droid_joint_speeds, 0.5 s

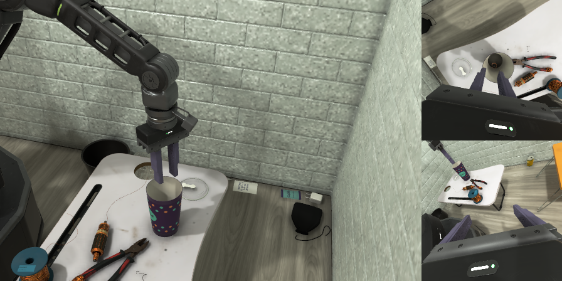R joints -1 9 -9 127 46 48 72, 441 -70 465, 16 76 -63, 93 -33 -17, 110. L joints 44 13 1 93 -14 58 150, 396 562 423, 6 0 -100, 14 -99 0, 32. Torso joints 17. Camera 1058 241 1073, -67 45 -60, 53 85 4

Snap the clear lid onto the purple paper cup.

[0.00, 0.00, 0.00, 0.00, 0.00, 0.00, 0.00, 0.00, 0.51, -0.34, -0.22, 0.44, 1.00, -0.61, -1.12, 0.25, 0.000]
